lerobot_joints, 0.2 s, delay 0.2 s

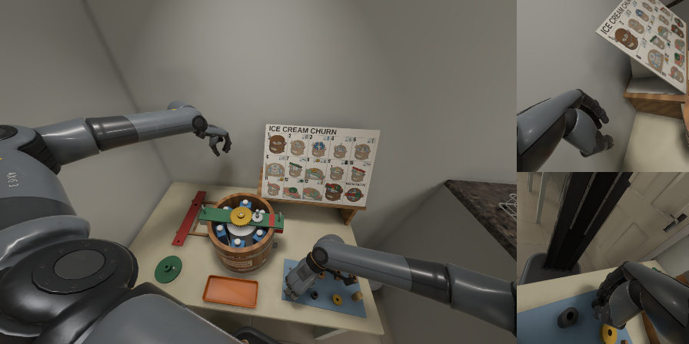R joints 59 41 -95 104 103 -51 -84, 333 -28 31, -1 1 -100, -79 61 1, 13, tips 17 31 123, 25 62 124, 6 59 124, -13 40 64. L joints 53 93 -60 100 98 -42 -3, 614 410 323, 2 0 -100, -92 38 -2, 22, tips 17 -28 124, 25 -66 124, 6 -66 125, -13 -40 66. Torso joints 725. Base. Camera 127 33 747, 68 29 -67, 39 -92 0
{"right_j1.pos": 59.4, "right_j2.pos": 41.1, "right_j3.pos": -95.4, "right_j4.pos": 103.7, "right_j5.pos": 102.8, "right_j6.pos": -50.6, "right_j7.pos": -83.5, "right_grip.pos": 14, "right_thumb_x.pos": 17.0, "right_thumb_y.pos": 30.6, "right_thumb_z.pos": 122.9, "right_index_x.pos": 24.9, "right_index_y.pos": 61.8, "right_index_z.pos": 124.1, "right_middle_x.pos": 5.6, "right_middle_y.pos": 58.6, "right_middle_z.pos": 124.4, "right_ring_x.pos": -13.1, "right_ring_y.pos": 40.2, "right_ring_z.pos": 64.4, "left_j1.pos": 53.1, "left_j2.pos": 92.8, "left_j3.pos": -59.6, "left_j4.pos": 100.0, "left_j5.pos": 97.8, "left_j6.pos": -41.6, "left_j7.pos": -3.0, "left_grip.pos": 23, "left_thumb_x.pos": 16.8, "left_thumb_y.pos": -27.6, "left_thumb_z.pos": 124.0, "left_index_x.pos": 25.2, "left_index_y.pos": -65.9, "left_index_z.pos": 124.3, "left_middle_x.pos": 5.6, "left_middle_y.pos": -65.6, "left_middle_z.pos": 124.6, "left_ring_x.pos": -13.1, "left_ring_y.pos": -40.4, "left_ring_z.pos": 66.4, "t1.pos": 725.4, "forward.pos": 0.0, "left.pos": 0.0, "turn_left.pos": 0.0}

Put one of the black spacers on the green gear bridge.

{"right_j1.pos": 61.4, "right_j2.pos": 43.4, "right_j3.pos": -94.7, "right_j4.pos": 107.6, "right_j5.pos": 103.5, "right_j6.pos": -51.1, "right_j7.pos": -81.3, "right_grip.pos": 0, "right_thumb_x.pos": 17.8, "right_thumb_y.pos": 40.4, "right_thumb_z.pos": 120.2, "right_index_x.pos": 24.8, "right_index_y.pos": 57.3, "right_index_z.pos": 123.1, "right_middle_x.pos": 5.6, "right_middle_y.pos": 53.3, "right_middle_z.pos": 122.0, "right_ring_x.pos": -13.2, "right_ring_y.pos": 40.2, "right_ring_z.pos": 60.2, "left_j1.pos": 53.1, "left_j2.pos": 92.9, "left_j3.pos": -59.6, "left_j4.pos": 100.0, "left_j5.pos": 97.8, "left_j6.pos": -41.5, "left_j7.pos": -3.0, "left_grip.pos": 22, "left_thumb_x.pos": 16.7, "left_thumb_y.pos": -27.1, "left_thumb_z.pos": 123.4, "left_index_x.pos": 25.4, "left_index_y.pos": -65.4, "left_index_z.pos": 124.1, "left_middle_x.pos": 5.6, "left_middle_y.pos": -65.1, "left_middle_z.pos": 124.5, "left_ring_x.pos": -13.3, "left_ring_y.pos": -40.3, "left_ring_z.pos": 66.3, "t1.pos": 725.9, "forward.pos": 0.0, "left.pos": 0.0, "turn_left.pos": 0.0}
